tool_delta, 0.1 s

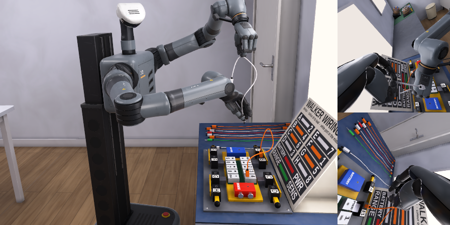R 279 414 1207, 50 85 -18, 41 -5 91, 0, tips 15 40 122, 25 59 125, 6 54 124, -13 50 121. L 282 177 1239, -1 100 0, -29 0 96, 0, tips 17 -38 107, 24 -50 109, 6 -45 63, -14 -43 56. Base. Camera 623, -1 30 95, 100 5 0

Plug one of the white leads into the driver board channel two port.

R487455508489506507499t505526487i498479491m500491496r500499500 L499468524501500500501t501490495i499510493m500500500r500500500
